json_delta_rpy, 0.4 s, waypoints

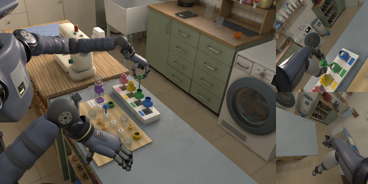R 474 -385 378, 0 0 -100, 100 0 0, 96, tips 15 -12 123, 21 106 124, 4 106 125, -13 107 122, -28 104 102. L 625 335 229, 0 0 -100, -99 -10 0, 27, tips 14 -24 124, 24 -66 126, 6 -67 125, -10 -43 56, -22 -42 51. Base. Camera 507 -902 987, 7 82 -57, 100 -6 4

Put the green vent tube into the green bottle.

{"right": {"position": {"x": 0.3, "y": -0.1, "z": -0.2}}, "left": {"position": {"x": 0.3, "y": -2.9, "z": -27.0}, "grip": 0.13, "thumb": {"thumb_x": 1.5, "thumb_y": -13.3, "thumb_z": -3.0}, "index": {"index_x": -1.3, "index_y": 7.9, "index_z": -2.0}, "middle": {"middle_x": -0.1, "middle_y": 4.9, "middle_z": -1.8}, "ring": {"ring_x": -0.3, "ring_y": 0.6, "ring_z": 0.2}, "little": {"little_x": 0.6, "little_y": 0.8, "little_z": 0.6}}, "base": {"forward": -0.1, "left": 0.0, "turn_left": 0.0}}
